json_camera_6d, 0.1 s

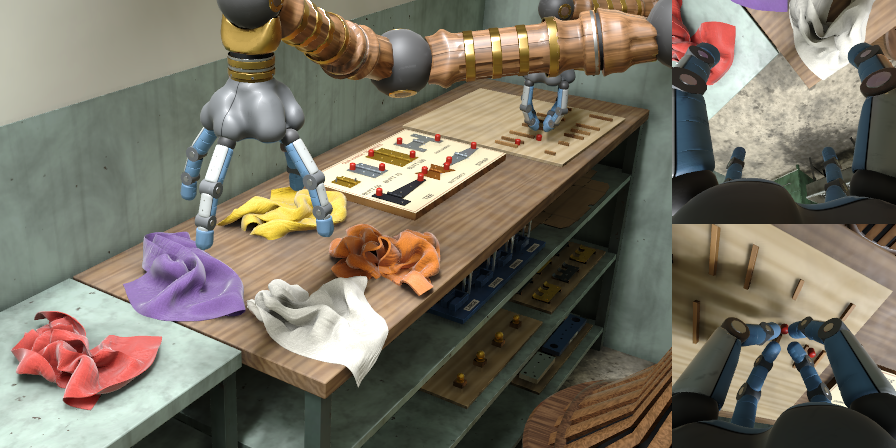R 511 -252 2180, -2 91 42, -85 21 -49, 21, tips 0 -21 179, 21 0 178, 0 20 178, -20 0 179. L -110 -24 1184, -2 90 43, 49 -36 79, 195, tips 0 110 179, 110 0 179, 0 -110 179, -110 0 179. Base. Camera 746, 2 -90 -43
{"right": {"position": [0.511, -0.252, 2.180], "rotation": [0.531, 0.370, -0.762, -0.847, 0.209, -0.489], "gripper": 0.021, "thumb": [0.000, -0.021, 0.179], "index": [0.021, 0.000, 0.178], "middle": [0.000, 0.020, 0.178], "ring": [-0.020, 0.000, 0.179]}, "left": {"position": [-0.110, -0.024, 1.184], "rotation": [-0.872, -0.226, 0.434, 0.489, -0.362, 0.794], "gripper": 0.195, "thumb": [0.000, 0.110, 0.179], "index": [0.110, 0.000, 0.179], "middle": [0.000, -0.110, 0.179], "ring": [-0.110, 0.000, 0.179]}, "base": [0.000, 0.000, 0.000]}

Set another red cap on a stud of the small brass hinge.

{"right": {"position": [0.510, -0.249, 2.182], "rotation": [0.531, 0.370, -0.762, -0.847, 0.209, -0.489], "gripper": 0.016, "thumb": [0.000, -0.016, 0.179], "index": [0.017, 0.000, 0.178], "middle": [0.000, 0.016, 0.178], "ring": [-0.016, 0.000, 0.179]}, "left": {"position": [-0.110, -0.024, 1.184], "rotation": [-0.872, -0.227, 0.434, 0.489, -0.362, 0.794], "gripper": 0.195, "thumb": [0.000, 0.110, 0.179], "index": [0.110, 0.000, 0.179], "middle": [0.000, -0.110, 0.179], "ring": [-0.110, 0.000, 0.179]}, "base": [0.000, 0.000, 0.001]}
